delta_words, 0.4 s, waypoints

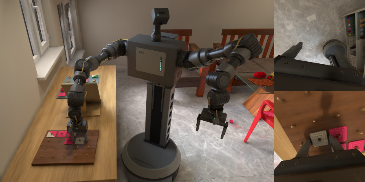R -334 909 956, 0 100 0, -100 0 -4, 64. L 373 718 813, 0 100 0, -88 0 47, 110. Base. Camera 947, 1 51 86, 100 -1 0

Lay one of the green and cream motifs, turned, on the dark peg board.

R left 15 up 27 away 5 tipaway 0 open 4 B500500500
